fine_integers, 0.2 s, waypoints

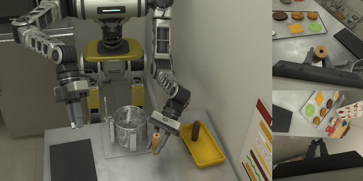R 710 -122 1157, 70 13 -71, 47 67 58, 14. L 652 120 952, 59 -50 -64, -65 -76 0, 26. Camera 1418 -7 1891, -75 6 -65, 9 100 0
71000,-12180,115747,9204,22408,5411,1387,65182,11992,95244,24400,-9019,11523,2626

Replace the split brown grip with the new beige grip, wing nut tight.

70962,-12165,115809,9254,22488,5388,25,62370,8229,102566,23695,-10101,11123,1617
